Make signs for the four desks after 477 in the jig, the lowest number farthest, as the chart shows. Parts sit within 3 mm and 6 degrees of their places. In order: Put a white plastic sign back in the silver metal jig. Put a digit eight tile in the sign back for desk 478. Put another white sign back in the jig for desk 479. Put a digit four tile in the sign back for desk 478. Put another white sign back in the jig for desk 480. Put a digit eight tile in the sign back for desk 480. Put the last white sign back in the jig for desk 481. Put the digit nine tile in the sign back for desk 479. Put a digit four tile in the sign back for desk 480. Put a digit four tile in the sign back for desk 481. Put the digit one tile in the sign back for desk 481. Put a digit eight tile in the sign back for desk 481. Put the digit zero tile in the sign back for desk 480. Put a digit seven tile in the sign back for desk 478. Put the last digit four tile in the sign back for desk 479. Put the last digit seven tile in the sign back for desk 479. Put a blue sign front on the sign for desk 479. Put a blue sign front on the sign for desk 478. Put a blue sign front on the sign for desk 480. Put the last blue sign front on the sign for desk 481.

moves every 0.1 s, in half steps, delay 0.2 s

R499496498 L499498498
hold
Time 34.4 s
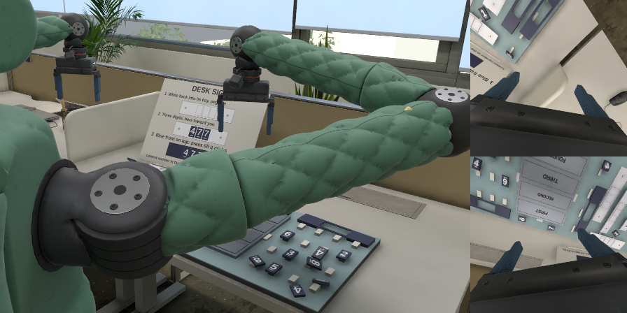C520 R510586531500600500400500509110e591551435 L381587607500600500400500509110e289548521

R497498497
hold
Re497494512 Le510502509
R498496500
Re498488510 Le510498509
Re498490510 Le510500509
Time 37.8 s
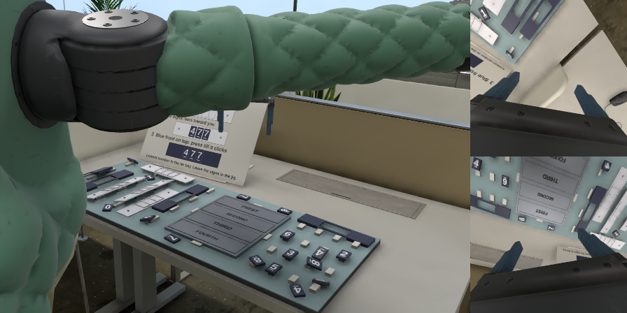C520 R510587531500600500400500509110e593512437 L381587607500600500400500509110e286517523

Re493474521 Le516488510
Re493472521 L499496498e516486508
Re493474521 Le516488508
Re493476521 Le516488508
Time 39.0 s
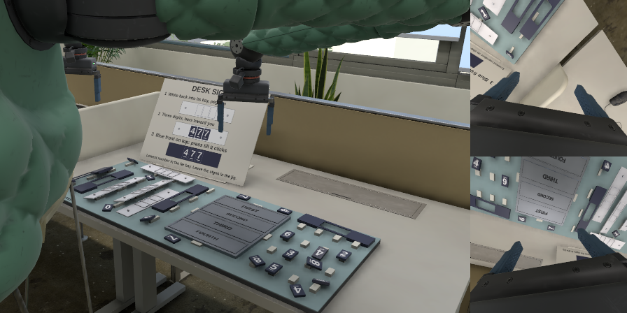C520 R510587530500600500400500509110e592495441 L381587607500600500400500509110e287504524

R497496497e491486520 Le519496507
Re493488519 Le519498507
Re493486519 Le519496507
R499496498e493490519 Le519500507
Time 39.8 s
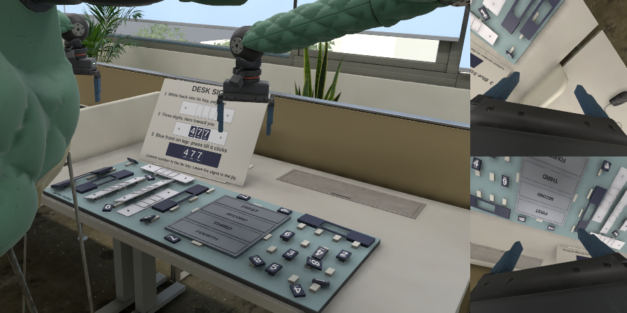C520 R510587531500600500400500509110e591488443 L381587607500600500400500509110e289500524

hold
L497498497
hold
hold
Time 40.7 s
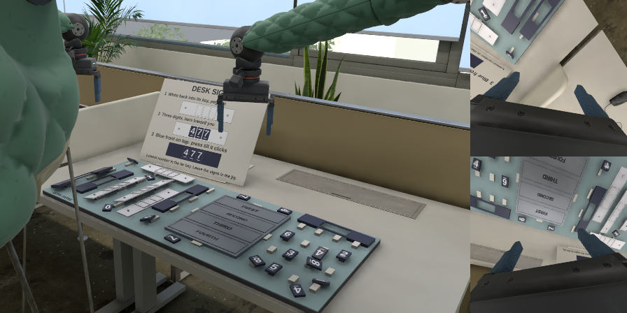C520 R510588528500600500401500512106e592489440 L382588605500600500401500511110e289500524

R508556388500544500468e518520447 L559558416500524500466
R508554388500546498500 L559556416500524498500
R506554390500546500500 L557560415499522498500
R506556390500546500500 L556560417499522498500
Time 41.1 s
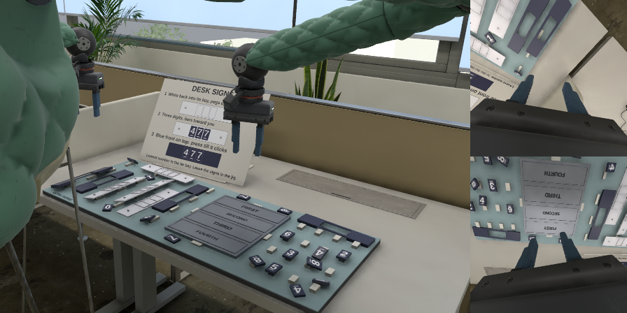C520 R512600506500600500410500543042e597493427 L394600588501600500404501527053e291505524

R507554392500546500500 L558558418499524498500e543538511
R508556390500546500500 L559560416499524498500
R508556390500546500500 L558558418500524498500
R508556388500546500500 L557560415500522498500
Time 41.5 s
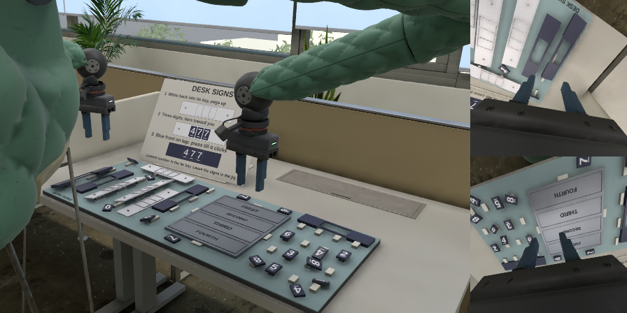C520 R514612484500600500429500571042e600498412 L407613571502600499410502543053e296512525

R505544406500538500500 L549550430500518498500
R503536424500530500500e502502476 L540540442499516498500e542530507
R501524449500522500500 L525526461498512500500
R500514469500514500500 L514514477
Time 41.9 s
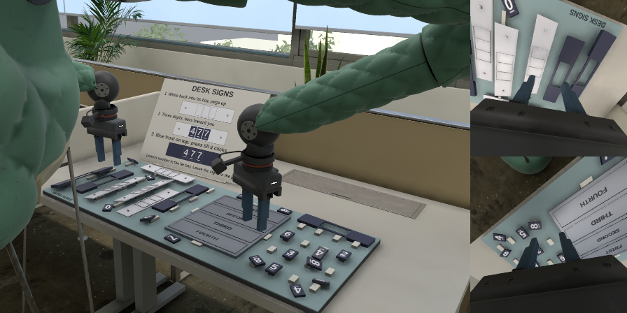C520 R516622465500600500450500586042e601499401 L417624557503600499416503554053e303520526

R500508485 L505508489500502500500
R500504494 L499504496
R499500498 L499502498
hold
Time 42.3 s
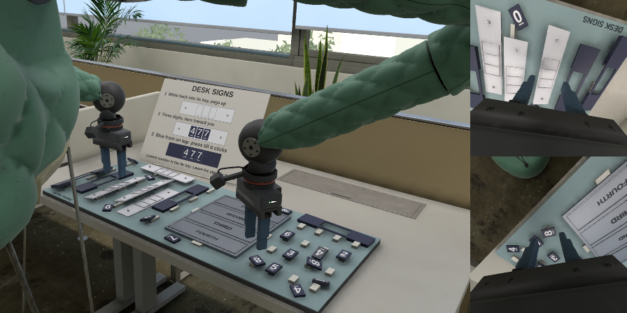C520 R516625460500600500458500591042e601499399 L420627553503600498419503558053e306522526

L499496498
hold
hold
hold
R497496497 L497496497
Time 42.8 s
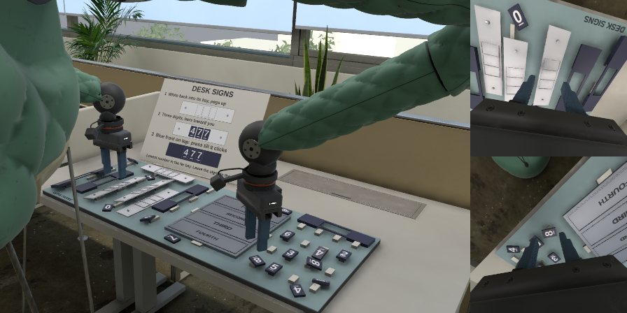C520 R516625459500600500457500590042e601499399 L420628553503600498419503558053e306522526

R497494497 L495494497
R497494497
hold
hold
hold
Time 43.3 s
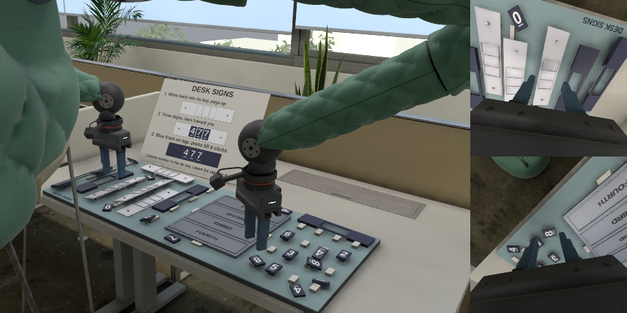C520 R516625459500600500457500590042e601499399 L420627553503600498418503558053e305521526

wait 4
L500528498
L502556499500502500500
L503554497
L502532499e521522499
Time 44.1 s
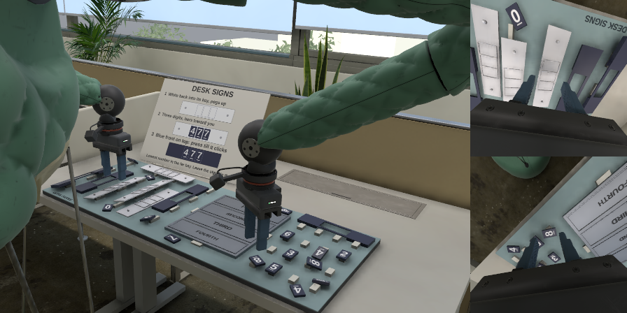C520 R516625459500600500457500590042e601499399 L420633553503600498419503558053e307525526

L500516498e516510502
L499506498
hold
L498498500500500498486
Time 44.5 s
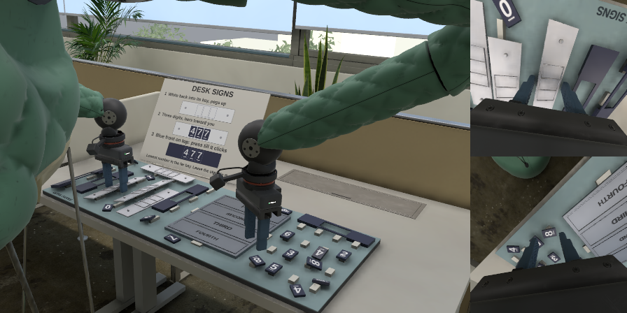C520 R516625459500600500457500590042e601499399 L421639553503600498419503559053e309528526

L498498500
hold
hold
L499496498
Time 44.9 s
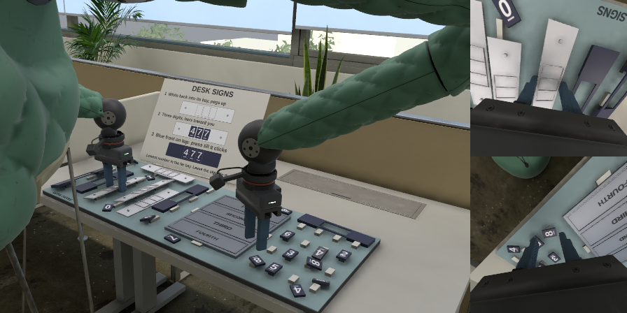C520 R516625459500600500457500590042e601499399 L421639553503600498419504559043e308528526

L498486500500500500494
L500470498
L516456494500508500500
L539450485500520500500
L577452474500538500500e572480525
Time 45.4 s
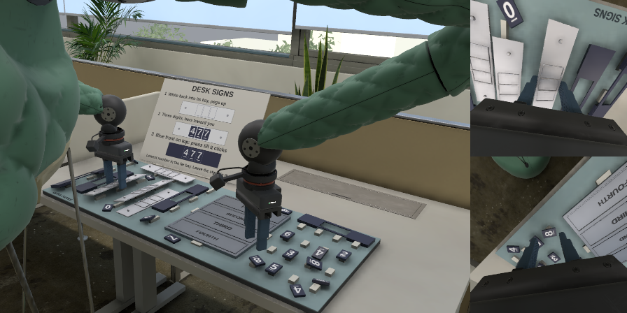C520 R516625459500600500457500590042e601499399 L422634553503600498420504560043e308526526

L608458464501552502500e604482529
L626472460501558502500e625492526
L626488460502560500500e630506517
L624496460502560500500e628506510
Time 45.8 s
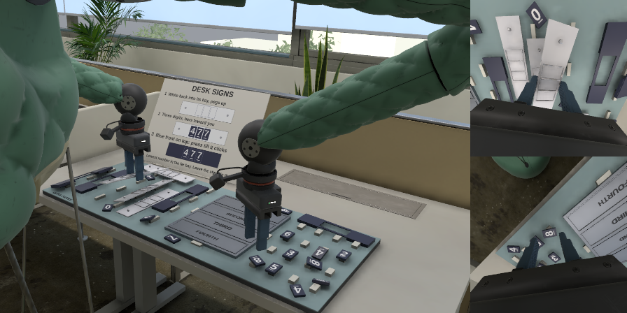C520 R516625459500600500457500590042e601499399 L445626545501600498449503586043e326521531

L622496459502560499500e633510503
L622496459502560499500e631510497
L622496459502560499500e635512489
L624496460502560499500e634512483
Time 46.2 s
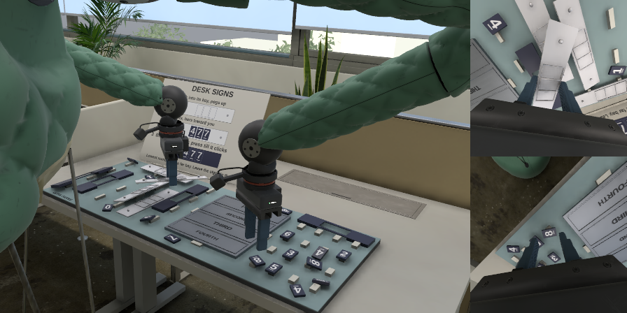C520 R516625459500600500457500590042e601499399 L468626538500600498485502599043e351522533

L624496460502558499500e632512476
L626500458502560499500e638518467
L620504461502558499500e630518461
L604512467502550499500e614524457
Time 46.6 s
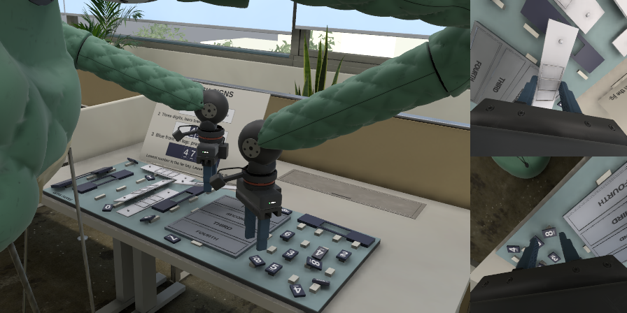C520 R516625459500600500457500590042e601500399 L495626530500600499528501596043e377523528

L584518472502540499500e596528457
L554518481502528499500e569526464
L532514488500518498500e548522473
L514510495
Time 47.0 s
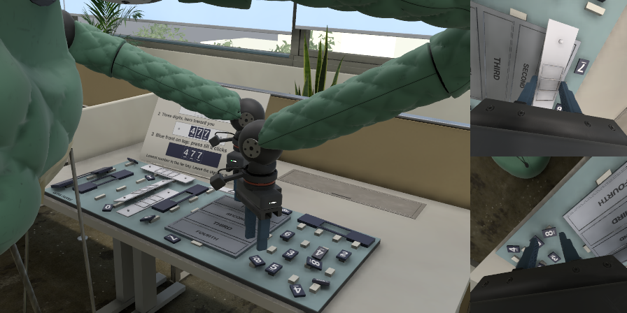C520 R516625459500600500457500590042e601500399 L514630524500600500556500583043e396526521

L502506499
hold
L497498497
hold
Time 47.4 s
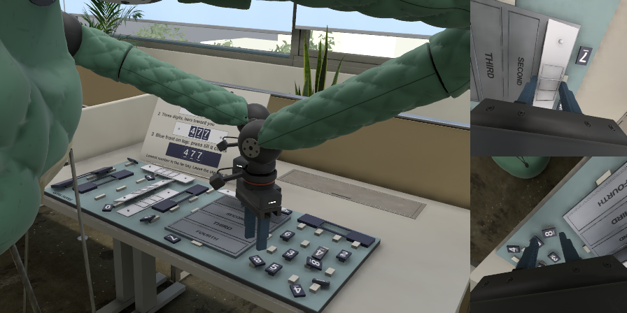C520 R516625459500600500457500590042e601500399 L516632524501600500558500581043e398528520

hold
R498528500 L498506500
R500556500 L498516500502500500500
R498554500498500500500 L498518500
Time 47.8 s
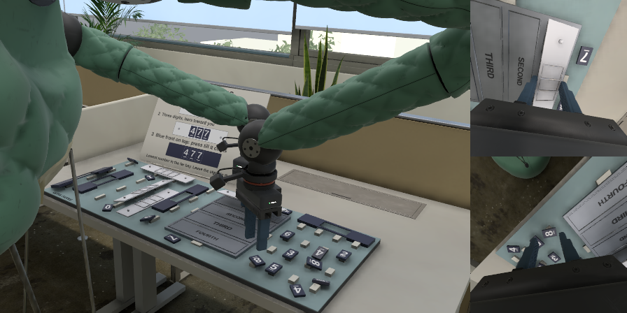C520 R516629459500600500457500590042e601500401 L516634524500600500558500581043e398528520

R498536500 L500510498
R499516498 L499504498
R499506496
hold
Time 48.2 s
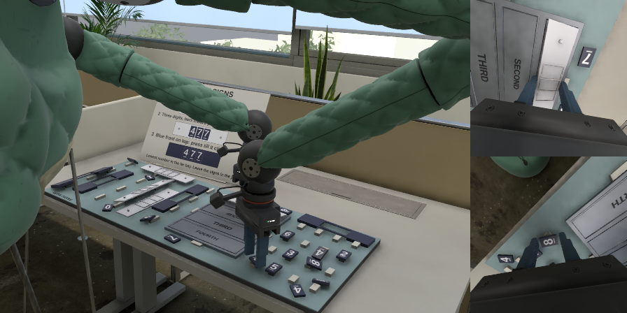C520 R516636460500600499458501591042e600504407 L516636524500600501558499581043e399530519

R496498499500500498487 L499498498500500500510
L498498500500500500507
R498498500500500500500
hold
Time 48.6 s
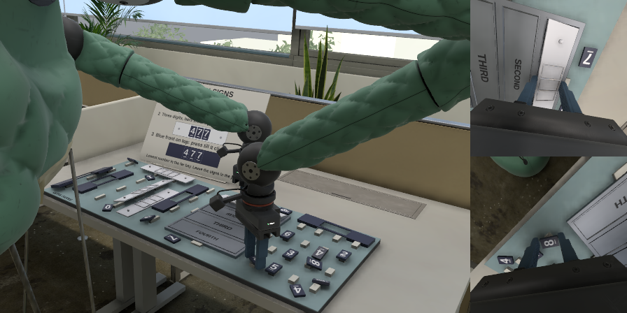C520 R516636460501600500458501591033e600504407 L516636524500600501558499581053e399530519

R498496500 L499494498
R498484500500500500494 L499484498
R498470501500498500500 L496470501500500500503
R499458512500484500500 L482456512
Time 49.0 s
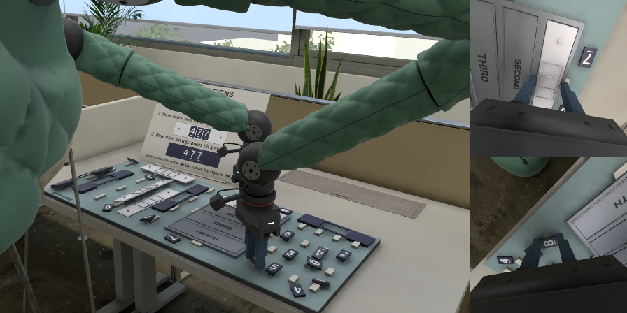C520 R516635460500600500457500590033e600504406 L516635524500600501558499581050e399530519

R500452531500466500500 L466450526e479472517
R503462561500438500500 L442458549e459472524
R505474586500412500500 L420470568e439482528
R507488601500398500500 L406482583e429492527
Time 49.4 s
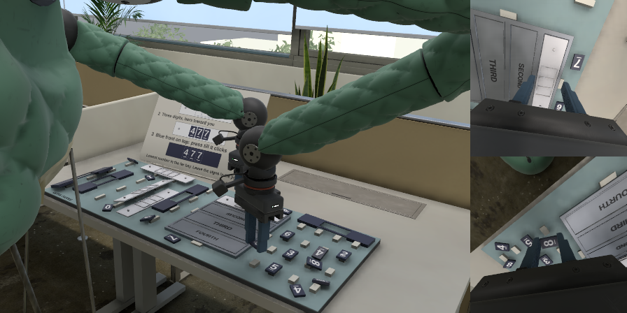C520 R517627469500600500430500571033e600501406 L507626532500600501558499581053e392523524

R507494603500398498500e486494579 L409492582e435498520
R509496601500396498500e482492584 L407494581e438500517
R510496600500396500500e480490586 L408496577e441500514
R510496600500394500500e478490585 L407496579e439500511
